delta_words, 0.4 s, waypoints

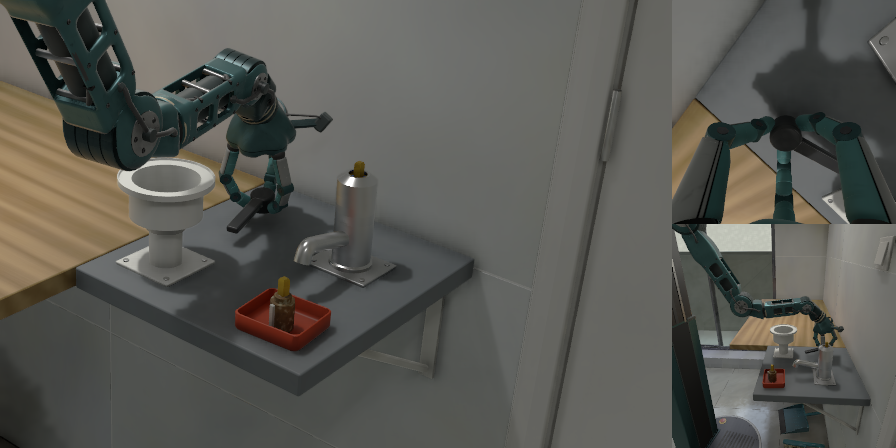R -56 690 1520, 7 99 15, -33 16 -93, 30, tips 0 -21 152, 21 12 152, -21 12 151. Base. Camera 1606, 3 43 90, 100 -8 0

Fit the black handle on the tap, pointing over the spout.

R right 17 up 65 near 25 tipnear 3 cw 2 tipleft 1 close 15t500525487i469482480m530483481 B500500500
